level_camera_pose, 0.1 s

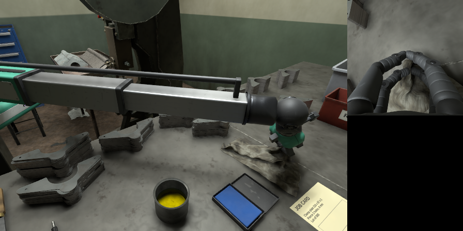R 378 421 519, 41 76 50, 37 36 -86, 0, tips 18 -3 147, 18 7 148, -18 18 144, -18 4 143. Camera 1220, 0 52 86, 100 1 0
R594605380541576550537536414000t500500500i500500500m500500500r500500500

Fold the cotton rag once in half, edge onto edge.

R595603378543573553528545415000t500528482i500459471m500472486r500525481
